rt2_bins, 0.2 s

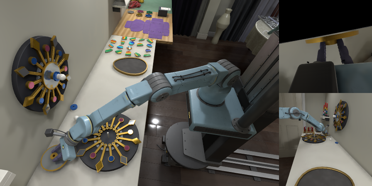R 794 450 841, 68 48 -56, -57 82 0, 28. Base. Camera 435 662 1514, 5 -68 -73, -99 -14 6

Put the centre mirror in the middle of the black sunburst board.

0 123 124 150 128 128 128 255 128 128 128
